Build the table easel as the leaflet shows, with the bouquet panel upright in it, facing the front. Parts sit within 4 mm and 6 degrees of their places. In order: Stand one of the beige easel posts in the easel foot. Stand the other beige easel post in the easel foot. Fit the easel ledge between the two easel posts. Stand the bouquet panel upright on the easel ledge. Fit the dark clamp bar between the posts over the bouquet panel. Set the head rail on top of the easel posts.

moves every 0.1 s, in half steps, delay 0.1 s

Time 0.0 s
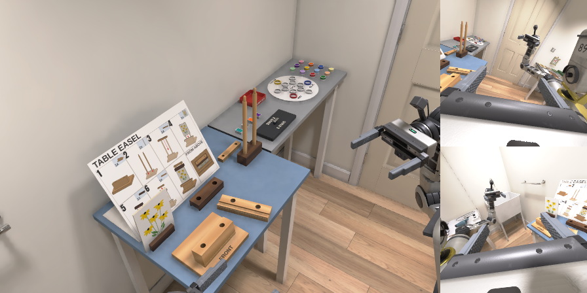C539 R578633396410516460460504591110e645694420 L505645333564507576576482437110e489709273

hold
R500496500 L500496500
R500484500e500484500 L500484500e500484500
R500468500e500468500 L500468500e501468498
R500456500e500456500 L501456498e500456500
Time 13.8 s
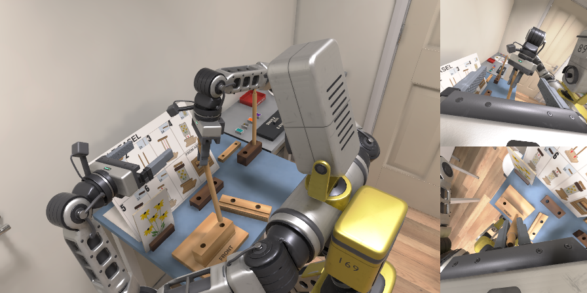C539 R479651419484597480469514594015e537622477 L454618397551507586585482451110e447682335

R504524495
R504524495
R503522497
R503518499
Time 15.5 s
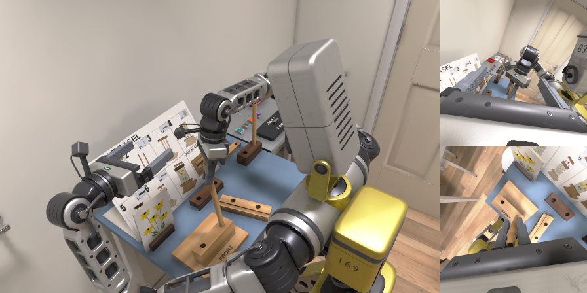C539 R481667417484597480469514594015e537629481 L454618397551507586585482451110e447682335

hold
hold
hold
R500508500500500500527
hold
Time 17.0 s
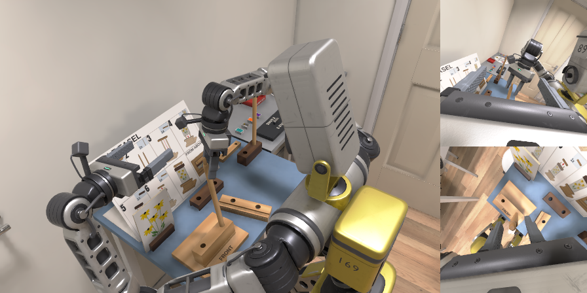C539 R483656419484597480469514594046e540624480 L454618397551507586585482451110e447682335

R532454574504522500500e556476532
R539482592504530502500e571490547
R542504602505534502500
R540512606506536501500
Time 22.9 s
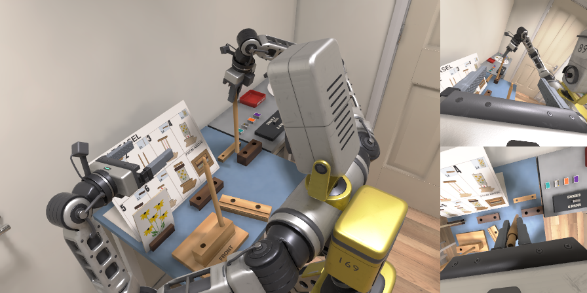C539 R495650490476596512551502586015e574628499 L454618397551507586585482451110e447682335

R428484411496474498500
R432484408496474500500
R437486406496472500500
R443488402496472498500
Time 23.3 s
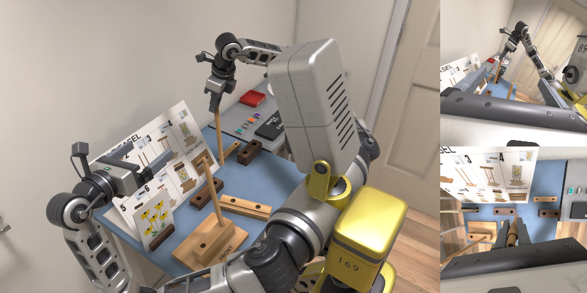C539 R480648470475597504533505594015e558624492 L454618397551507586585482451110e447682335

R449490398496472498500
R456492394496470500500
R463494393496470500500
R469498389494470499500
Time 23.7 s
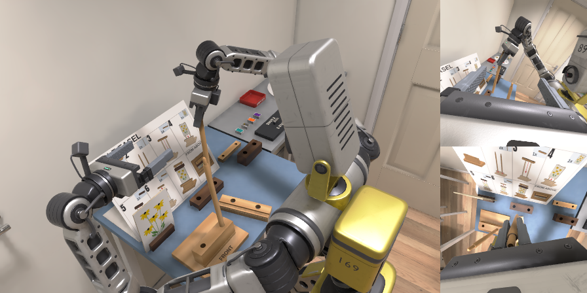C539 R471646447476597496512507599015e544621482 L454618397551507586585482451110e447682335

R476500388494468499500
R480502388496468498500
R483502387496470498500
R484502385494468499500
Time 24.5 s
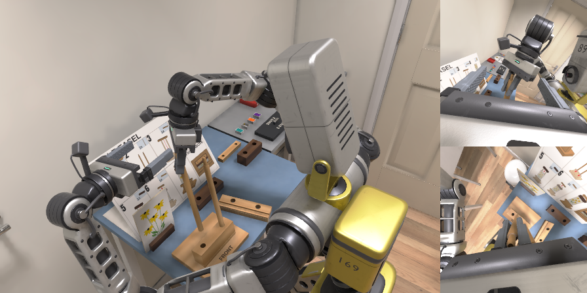C539 R465648403483597482471513595015e525621457 L454619396551507586585482451110e447682335

R500526480497494501500
hold
hold
hold
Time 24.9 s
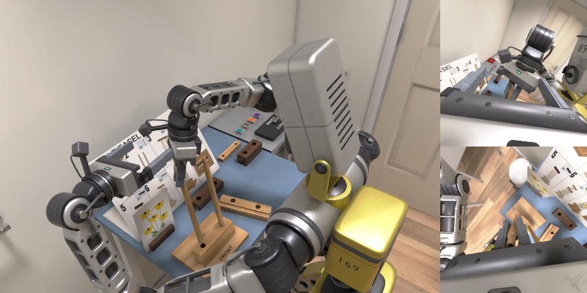C539 R465652400484597480469514594015e524623457 L454618397551507586585482451110e447682335

hold
R503510499
R506520496501500498500
R505524498
R503522497e503502508
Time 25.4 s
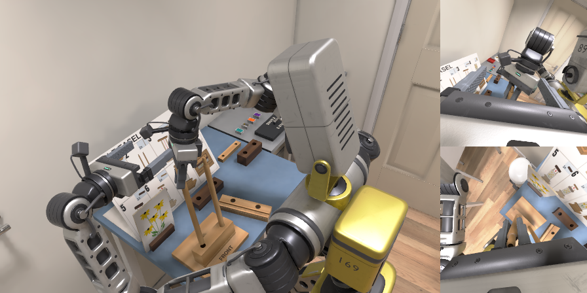C539 R466655400484597480469514594015e524624458 L454619397551507586585482451110e447682335

R503520497
R503518499
R503512499
hold
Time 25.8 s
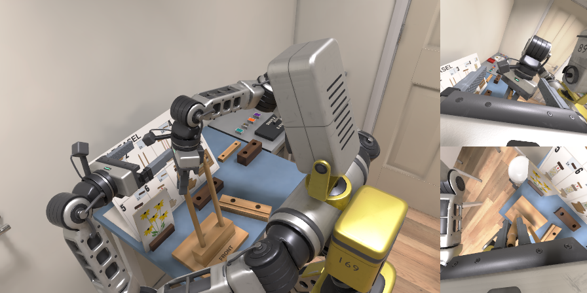C539 R466659400484597480469514594015e524625460 L454619397551507586585482451110e447682335

hold
hold
hold
R503512499
R505526498
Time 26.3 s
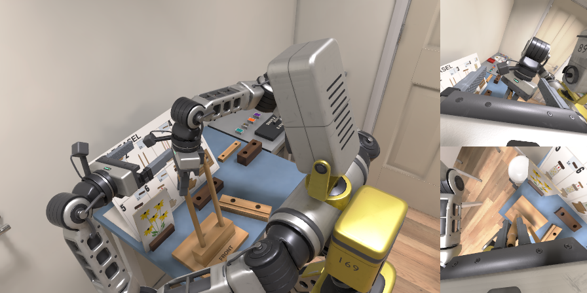C539 R466659400484597480469514594015e524625460 L454619397551507586585482451110e447682335

R505534498
R505534498
R505528498
R503518499
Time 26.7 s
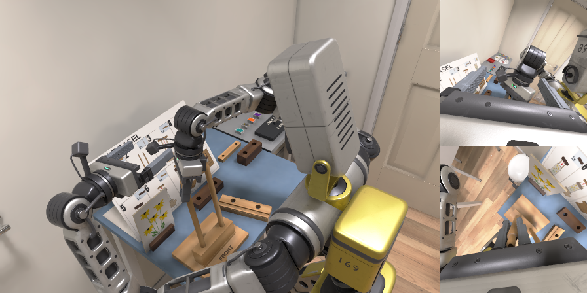C539 R467667399484597480469514594015e524628462 L454619397551507586585482451110e447682335

R503510499
hold
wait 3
R502506501501500498527
hold
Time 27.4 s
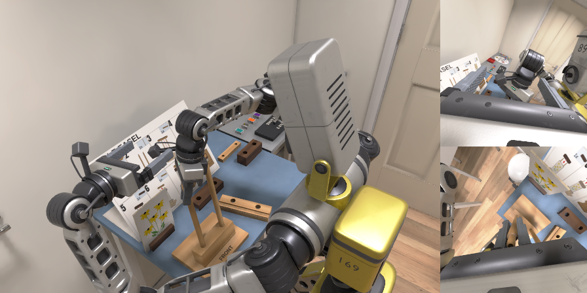C539 R468667399484597480469514594020e524629463 L454619397551507586585482451110e447682335

hold
hold
hold
hold
R503476503
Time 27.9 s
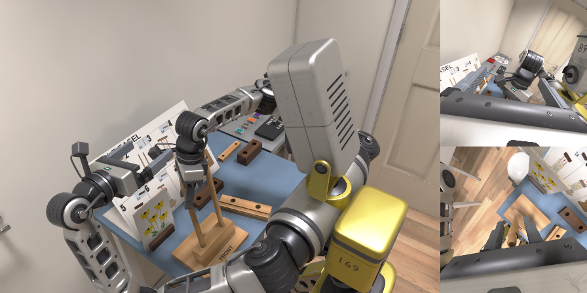C539 R468667399484597480469514594042e524629462 L454618397551507586585482451110e447682335

R507450510
R511430514
R515422520
R516424538
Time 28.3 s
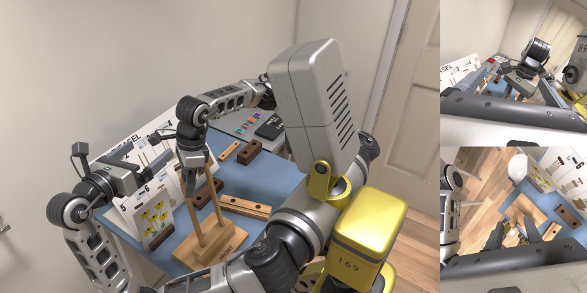C539 R470652403484597480469514594042e527623462 L454618397551507586585482451110e447682335

R519434561
R518452583
R518470596
R525482601
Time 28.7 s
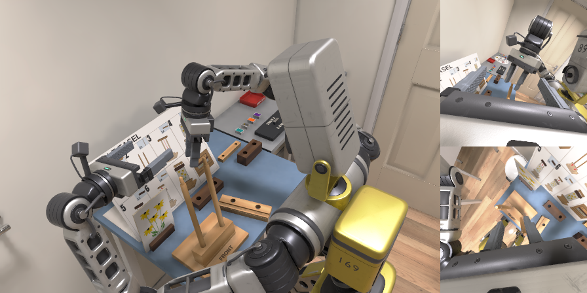C539 R474643421484597480469514594042e534620471 L454618397551507586585482451110e447682335

R532488600
R544492592500500500500
R558498585
R574504575e579504562
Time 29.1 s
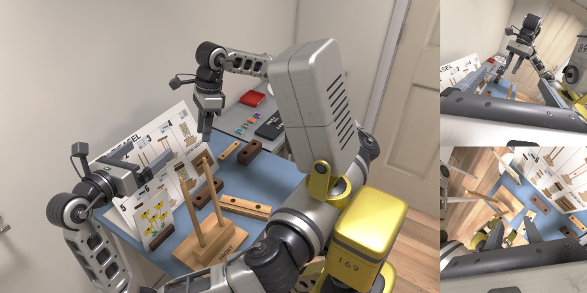C539 R483642439484597480469514594042e545623484 L454619397551507586585482451110e447682335

R583510564e590504558
R590514554e588514553
R590516549
R581514543
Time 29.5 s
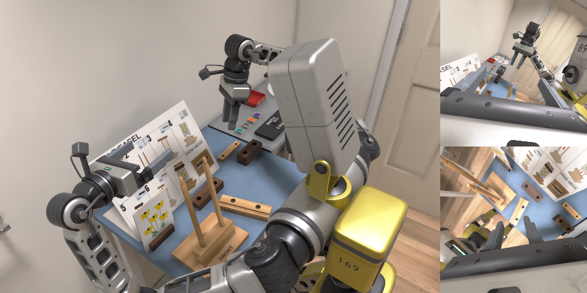C539 R504645453483597480469514594042e564626496 L454618397551507586585482450110e447682335

R571514537
R554510527
R537506519
R517502510
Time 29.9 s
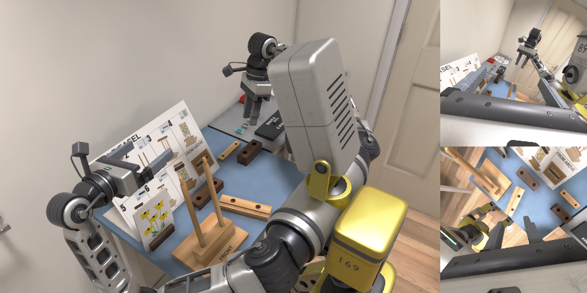C539 R514646458483597480469514594042e576630501 L454618397551507586585482450110e447682335

hold
R500500500
hold
B500500499
B500500490
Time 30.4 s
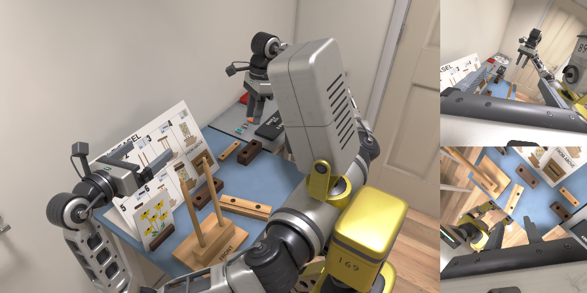C539 R515646458484597480469514594042e577631501 L454618397552507585585482450110e447682335

B500500477
L501500503 B500500471
B500500479
hold
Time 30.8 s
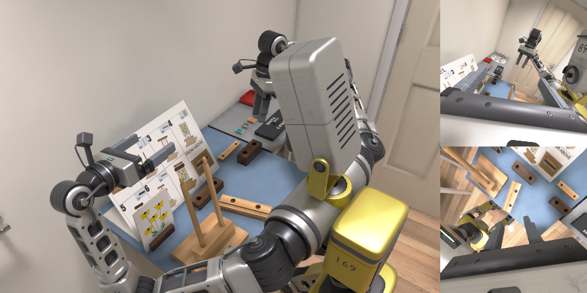C539 R520646461483597481476514596042e585631500 L455618404557507582581482445110e444682343

L499500497
hold
hold
hold
L501498522488494497472
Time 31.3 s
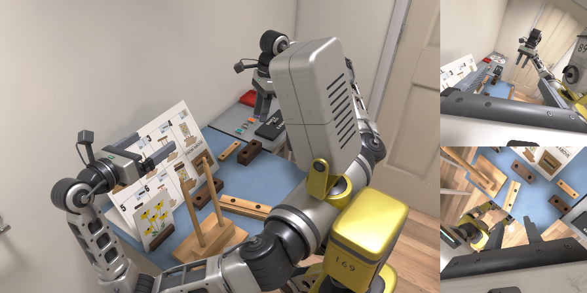C539 R520646461483597482476514596042e585631500 L455618404557507582581482445110e444682343

L502496545475486493500
L505496553468482492500
L506498551468482492500
L505502548468482492500
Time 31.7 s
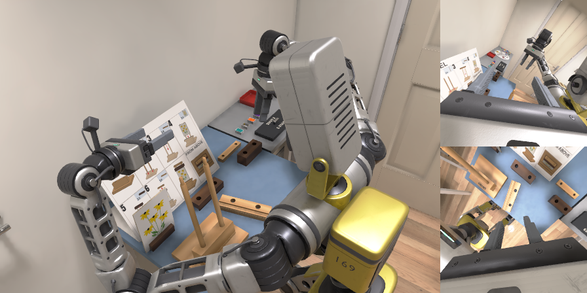C539 R520646461483597482476514596042e585631500 L456618414548522585586467460082e441673343

L505506548468482492500
L505510546470482493500
L508512545470482493500
L507516543468482492500
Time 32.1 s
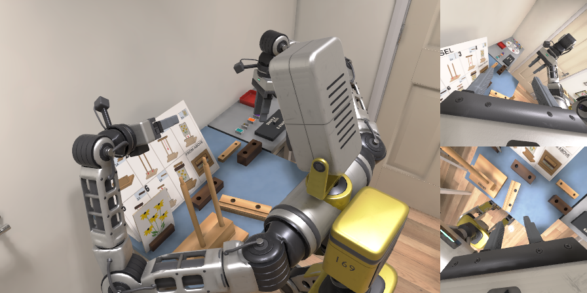C539 R520646461483597482476514596042e585631500 L457619423540537584587457478082e440663348

L509522539468482492500
L510528537468482492500
L510530535470482493500
L514536533470484493500
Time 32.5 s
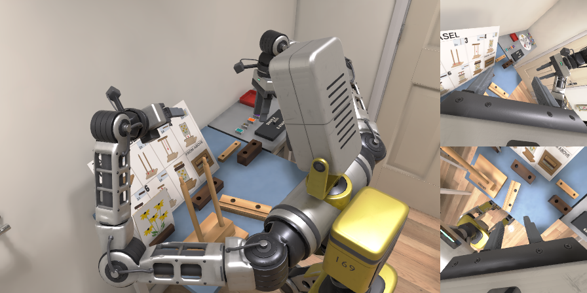C539 R520646461483597482476514596042e585631500 L459625433531557577586448504082e440656354

L515544529468484492500
L514550526468482492500
L515556524468482492500
L517566521470482493500
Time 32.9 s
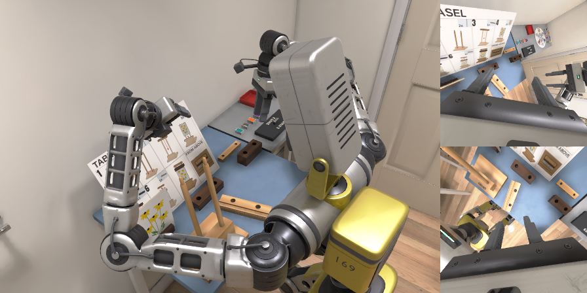C539 R520646461483597482476514596042e585631500 L462634438526570567581447524082e440653359

L521572516470484493500
L522576514468484492500
L522578514468484492500
L520580514468482492500
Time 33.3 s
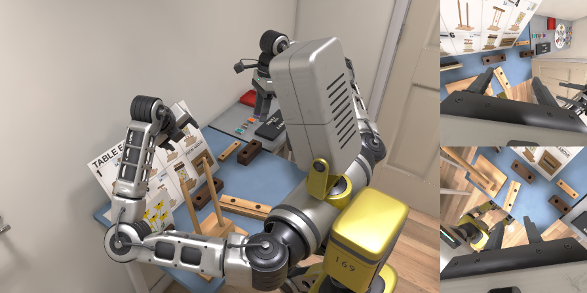C539 R520646461483597482476514596042e585631500 L467652442522584549573452549082e441656364

L521578512468482492500e503504517
L523578513468482492500e503504519
L523578513468484492500e507508527
L523578513469484490500e509516533
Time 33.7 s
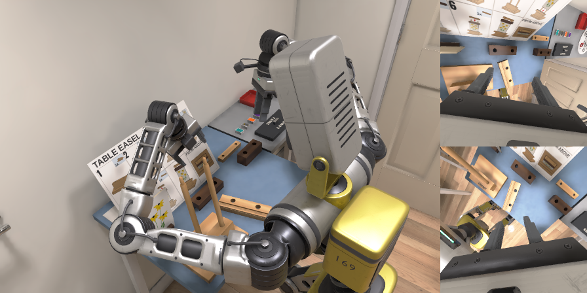C539 R520647461483597482476514596042e585631500 L471668445522592534564460566082e443657369

L523576513471482491500e511518534
L523576513470482493500e514522537
L523576513468484492500e515514535
L524576511468484492500e514504533
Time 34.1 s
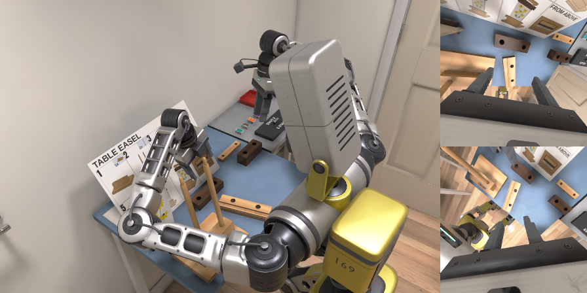C539 R520646461483597482476514596042e584631500 L477686448525596512550476583082e445661377

L524576511470482493500
L523572513470482493500
L521566512472484494500
L517552510478488495500
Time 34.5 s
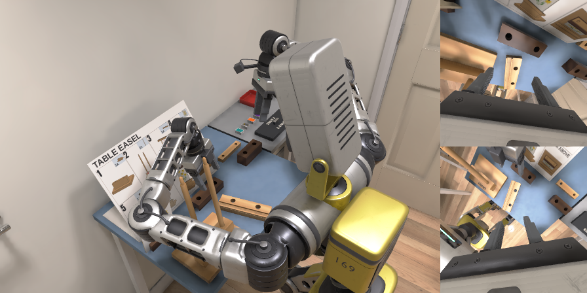C539 R520646461483597482476514596042e584631499 L482702450530595494538494592082e450665385

L513538506485492495500
L505520502492496499500
hold
L500500500
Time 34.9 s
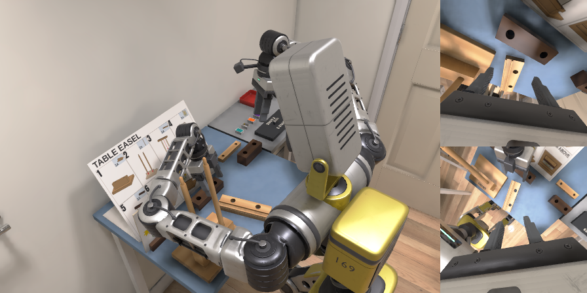C539 R520646461483597482476514596042e584631499 L484707451532594488535500594082e452667388

hold
hold
L508526497
L518556495
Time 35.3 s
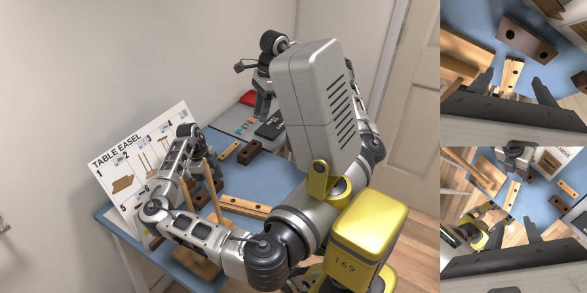C539 R520646461483597482476514596042e584631499 L484709451532594488535500594082e452668388

L523572493
L523572493
L519560493
L514544493
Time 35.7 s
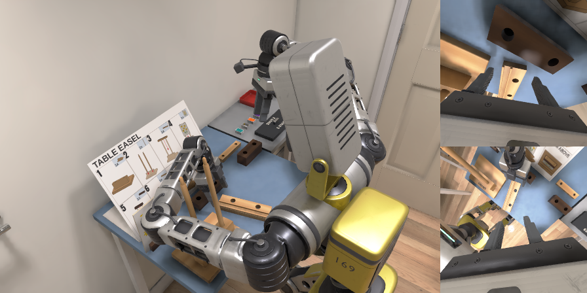C539 R520646461483597482476514596042e584631500 L489723450532594488535500594082e453676386

L508522497
hold
hold
L500500500
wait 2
L500500500500500500460
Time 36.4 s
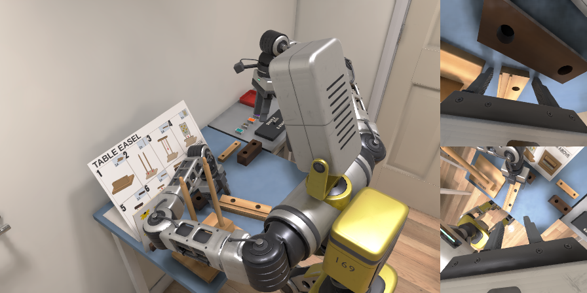C539 R520646461483597482476514596042e584631500 L490727449532594488535500594082e453677386

L500500500500500500460
L500500500500500500460
L500500500500500500490
L500494500500500500490
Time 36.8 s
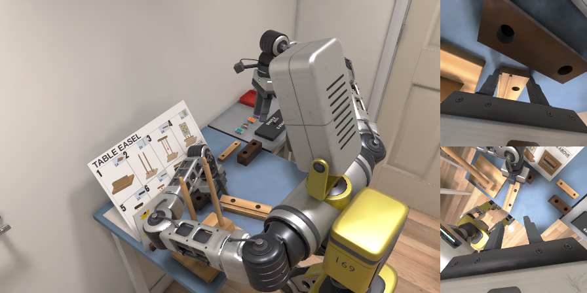C539 R520646461483597482476514596042e584631500 L490727449532594488535500594055e453677386

L500484500500500500490
L500470500
L500458500
L500450500
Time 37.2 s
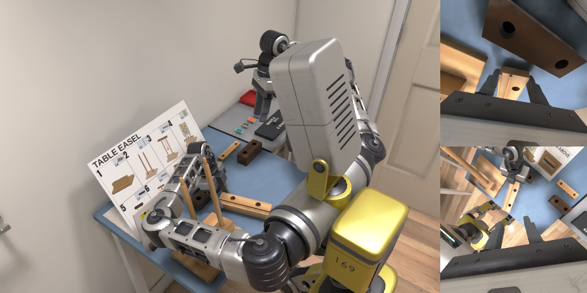C539 R520646461483597482476514596042e584631500 L490720449531594488535500594055e452674386

L500454500
L500468500
L500484500
L502496501499500497500
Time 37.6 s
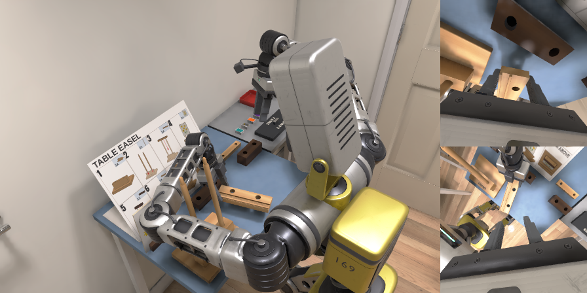C539 R520646461483597482476514596042e584631499 L490714449531594488535500594055e452671387

hold
L500500500
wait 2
L486480496498494499500
L474456490498486499500
